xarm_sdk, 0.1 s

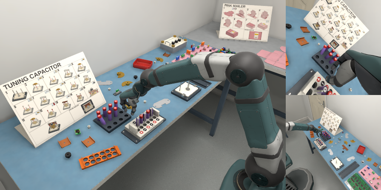R 628 -62 109, -7 -1 -100, 99 -11 -7, 13, tips 15 27 124, 15 67 125, 6 43 73. Base. Camera 183 582 797, 40 -69 -60, -85 -52 3
arm.set_servo_cartesian([628.1, -62.1, 109.3, -175.9, 0.9, 83.7])
arm.set_gripper_position(119)
arm.move_thumb(15.3, 26.7, 124.0)
arm.move_index(14.9, 66.9, 125.4)
arm.move_middle(6.3, 43.4, 73.5)
base.move(0.0, 0.0, 0.0)

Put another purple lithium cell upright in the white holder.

arm.set_servo_cartesian([669.5, -39.4, 109.4, -171.7, 2.4, 89.3])
arm.set_gripper_position(117)
arm.move_thumb(15.4, 26.7, 124.1)
arm.move_index(15.6, 66.8, 125.4)
arm.move_middle(6.2, 43.6, 73.8)
